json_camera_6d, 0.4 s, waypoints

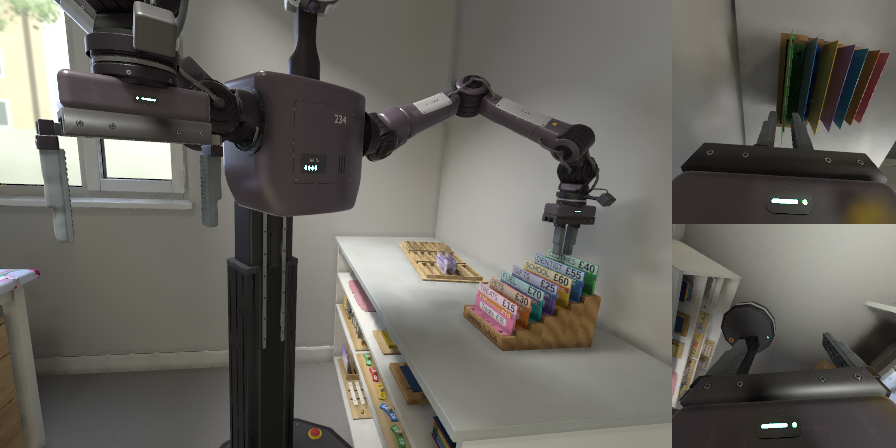R -180 -4 312, -5 98 19, -73 10 -68, 110. L 597 69 868, -4 98 19, -99 -2 -15, 20. Base. Camera 1198, 4 -98 -19
{"right": {"position": [-0.180, -0.004, 0.312], "rotation": [0.682, 0.172, -0.711, -0.730, 0.099, -0.677], "gripper": 0.110}, "left": {"position": [0.597, 0.069, 0.868], "rotation": [0.139, 0.192, -0.972, -0.989, -0.017, -0.145], "gripper": 0.020}, "base": [0.000, 0.000, 0.000]}

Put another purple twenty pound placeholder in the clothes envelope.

{"right": {"position": [-0.180, -0.004, 0.312], "rotation": [0.682, 0.171, -0.711, -0.730, 0.098, -0.677], "gripper": 0.110}, "left": {"position": [0.576, 0.039, 0.917], "rotation": [0.130, 0.196, -0.972, -0.990, -0.019, -0.137], "gripper": 0.020}, "base": [0.000, 0.000, 0.000]}
